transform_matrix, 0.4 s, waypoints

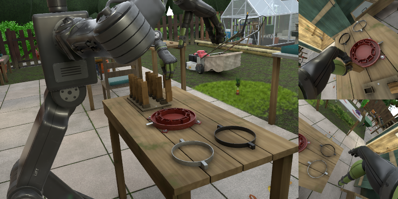R 378 -331 1186, 0 0 -100, 100 0 0, 96, tips 15 -12 123, 21 106 124, 4 106 125, -13 107 122, -28 104 102. L 518 188 952, 0 -3 -100, -11 99 -3, 3, tips 15 -38 124, 23 -57 125, 7 -56 125, -9 -40 58, -21 -40 53. Base. Camera -54 -1004 1286, 34 88 -32, 92 -38 -8
right matrix: 0.000 1.000 -0.002 0.378 1.000 0.000 0.000 -0.331 0.000 -0.002 -1.000 1.186; gripper: 0.096; thumb: 0.015 -0.012 0.123; index: 0.021 0.106 0.124; middle: 0.004 0.106 0.125; ring: -0.013 0.107 0.122; little: -0.028 0.104 0.102
left matrix: -0.994 -0.112 -0.004 0.518 -0.112 0.993 -0.030 0.188 0.007 -0.030 -1.000 0.952; gripper: 0.003; thumb: 0.015 -0.038 0.124; index: 0.023 -0.057 0.125; middle: 0.007 -0.056 0.125; ring: -0.009 -0.040 0.058; little: -0.021 -0.040 0.053
base: 0.000 0.000 0.000

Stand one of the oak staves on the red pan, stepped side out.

right matrix: 0.000 1.000 -0.002 0.378 1.000 0.000 -0.001 -0.331 -0.001 -0.002 -1.000 1.186
left matrix: -0.973 -0.230 0.007 0.507 -0.230 0.973 -0.031 0.088 0.000 -0.032 -0.999 0.950; gripper: 0.000; thumb: 0.016 -0.051 0.119; index: 0.022 -0.051 0.123; middle: 0.006 -0.050 0.122; ring: -0.010 -0.041 0.057; little: -0.021 -0.041 0.052
